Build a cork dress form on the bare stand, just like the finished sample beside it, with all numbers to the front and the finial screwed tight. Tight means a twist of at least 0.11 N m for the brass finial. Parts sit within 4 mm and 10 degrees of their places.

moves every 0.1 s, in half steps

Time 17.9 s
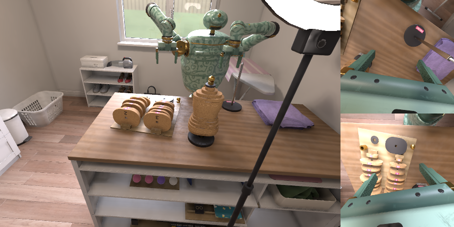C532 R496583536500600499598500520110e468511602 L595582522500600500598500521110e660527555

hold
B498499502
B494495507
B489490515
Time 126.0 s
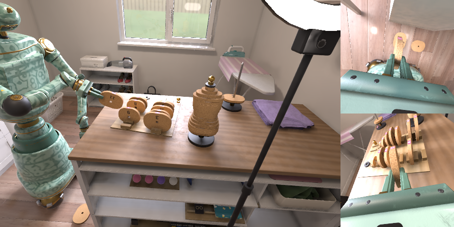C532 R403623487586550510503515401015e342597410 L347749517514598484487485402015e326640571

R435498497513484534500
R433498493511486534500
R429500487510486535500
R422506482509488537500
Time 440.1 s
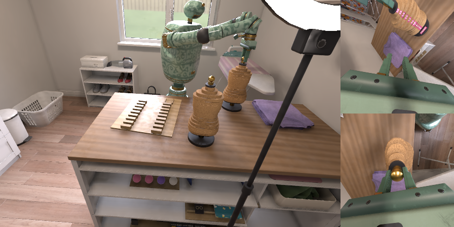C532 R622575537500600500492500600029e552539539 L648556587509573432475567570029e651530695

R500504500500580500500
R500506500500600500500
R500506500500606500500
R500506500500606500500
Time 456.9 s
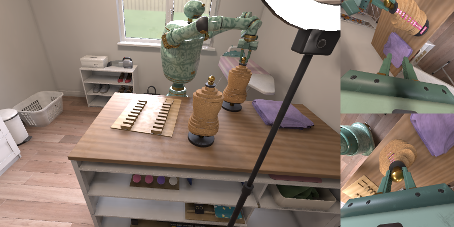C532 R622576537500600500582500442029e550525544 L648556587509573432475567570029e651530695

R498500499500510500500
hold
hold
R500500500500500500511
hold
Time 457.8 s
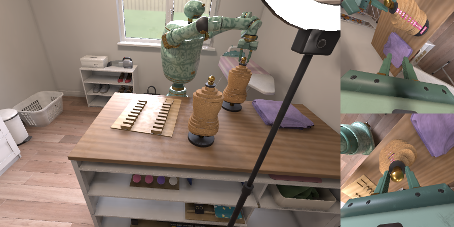C532 R622576537500600500588500452040e550525544 L648556587509573432475567570029e651530695

R500498500500404500500
R500500500500394500500
R500500500500394500500
R500498500498394499500
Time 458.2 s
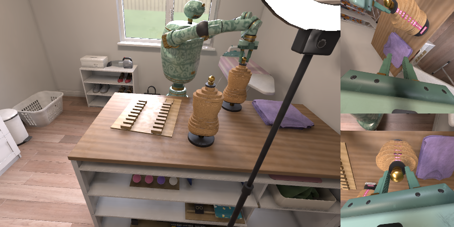C532 R622576537500600500596500527040e550530541 L648556587509573432475567570029e651530695

R500498500498394499500
R500498500500392500500
R499500502500392500500
R499500502500394500500
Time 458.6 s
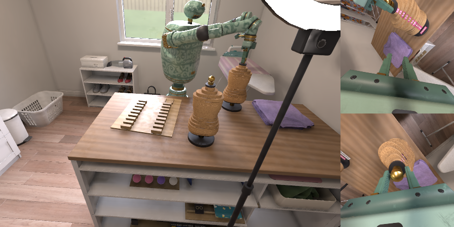C532 R622576537500600500548500588040e551535539 L648556587509573432475567570029e651530695

R500500500499394502500
R500498500499394502500
R499500502500394500500
R499500502498394499500
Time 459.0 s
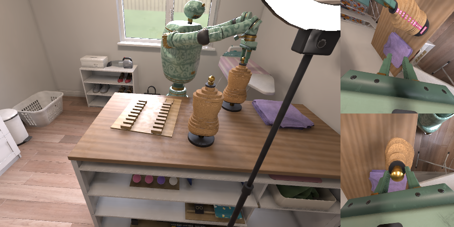C532 R622576537500600500472500596040e553541539 L648556587509573432475567570029e651530695

R499498502498394499500
R499498502500392500500
R500500500500394500500
R498500499498396499500e501506498
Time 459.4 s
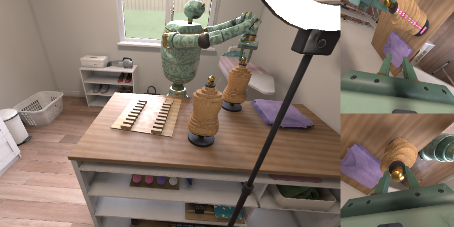C532 R622576537500600500417500556040e554546539 L648556587509573432475567570029e651530695

R497500501497394501500e498496499
R497498501499394502500e499494502
R499498502500392500500e500500500
R499498502500394500500e498500499
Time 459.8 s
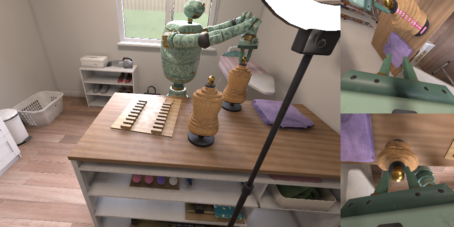C532 R622576537500600500404500471040e554545539 L648556587509573432475567570029e651530695

R497500501500394500500e501502498
R498498499500392500500e498500499
R498498499500394500500e498500499
R498498499498394499500e501498498
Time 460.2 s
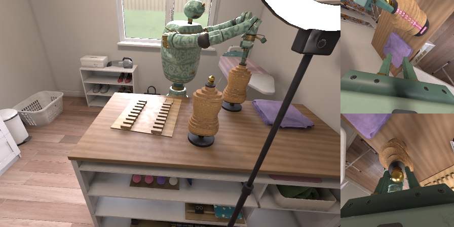C532 R622576537500600500453500412040e554545539 L648556587509573432475567570029e651530695

R499500502498394499500e496502498
R500498500500392500500e497500501
R500498500500392500500
R500500500500392500500
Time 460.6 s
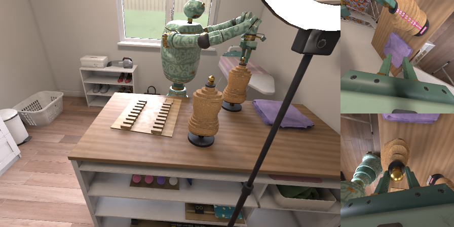C532 R622576537500600500530500405040e554546539 L648556587509573432475567570029e651530695

R500500500500416500500
R500500500499460502500
R497500501
R497498501500500500500
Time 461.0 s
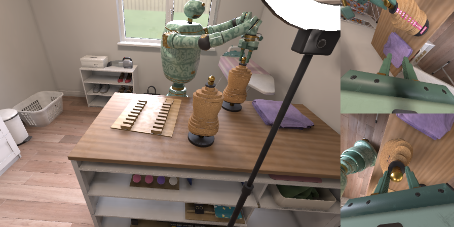C532 R622576537499600500555500417040e555548540 L648556587509573432475567570029e651530695

R497498501501500498492
hold
R500498500500502500492
hold
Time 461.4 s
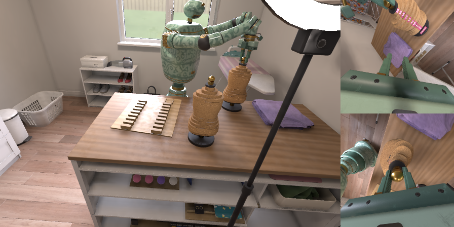C532 R622576537500600500555500416029e555549540 L648556587509573432475567570029e651530695

R501498498500500500492
hold
R501498498500524500492
R500498500500566500500
R500500500500596500500
